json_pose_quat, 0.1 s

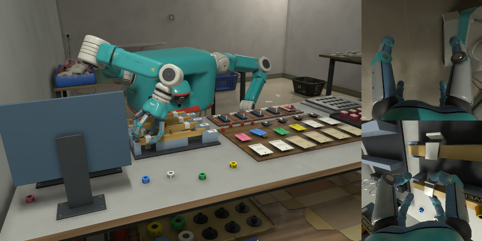R 512 -359 884, -9 -49 -87, 81 47 -34, 54, tips 0 -35 123, 32 0 123, 0 32 122, -34 0 123. L 147 398 545, 0 0 -100, 55 -83 0, 126, tips 0 73 123, 73 0 123, 0 -73 123, -73 0 123. Base. Camera 1358 -677 1241, -83 45 -33, 49 87 -4
{"right": {"position": [0.512, -0.359, 0.884], "rotation": [0.079, 0.453, 0.854, -0.244], "gripper": 0.054, "thumb": [0.000, -0.035, 0.123], "index": [0.032, 0.000, 0.123], "middle": [0.000, 0.032, 0.122], "ring": [-0.034, 0.000, 0.123]}, "left": {"position": [0.147, 0.398, 0.545], "rotation": [0.001, -0.957, -0.289, 0.002], "gripper": 0.126, "thumb": [0.000, 0.073, 0.123], "index": [0.073, 0.000, 0.123], "middle": [0.000, -0.073, 0.123], "ring": [-0.073, 0.000, 0.123]}, "base": [0.000, 0.000, 0.000]}

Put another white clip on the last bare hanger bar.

{"right": {"position": [0.511, -0.359, 0.883], "gripper": 0.060, "thumb": [0.000, -0.037, 0.123], "index": [0.037, 0.000, 0.122], "middle": [0.000, 0.038, 0.123], "ring": [-0.037, 0.000, 0.123]}, "left": {"position": [0.147, 0.399, 0.545]}}
